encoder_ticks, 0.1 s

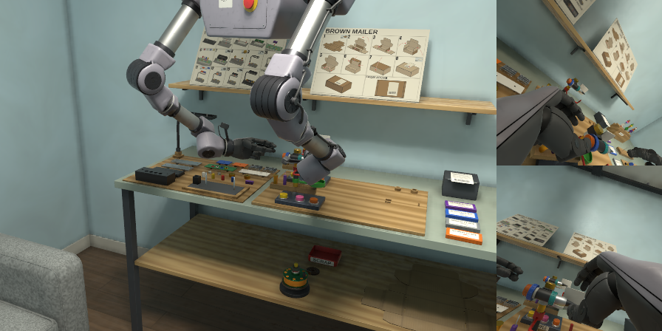R joints -44 -1 103 132 -44 -124, 224 -45 988, 61 56 -56, 62 9 78, 33, tips 15 23 124, 23 71 125, 5 71 125, -11 40 66, -27 38 59. L joints -43 12 97 142 -37 -53, 211 115 979, 40 -91 -12, -91 -41 7, 30, tips 15 -24 124, 23 -70 125, 5 -70 125, -11 -40 66, -27 -37 59. Torso joints 762. Base. Camera -907 -814 1377, 70 65 -30, 68 -73 2
1547,2039,3220,3548,1553,641,33,15,23,124,23,71,125,5,71,125,-11,40,66,-27,38,59,1559,2183,3156,3669,1622,1442,30,15,-24,124,23,-70,125,5,-70,125,-11,-40,66,-27,-37,59,762,0,0,2048

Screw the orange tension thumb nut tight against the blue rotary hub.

1469,2022,3379,3359,1693,893,33,15,23,124,22,71,125,5,71,125,-11,40,66,-27,38,59,1531,2213,3179,3775,1614,1249,31,15,-24,124,22,-70,125,5,-70,125,-11,-40,66,-27,-37,59,761,0,0,2048
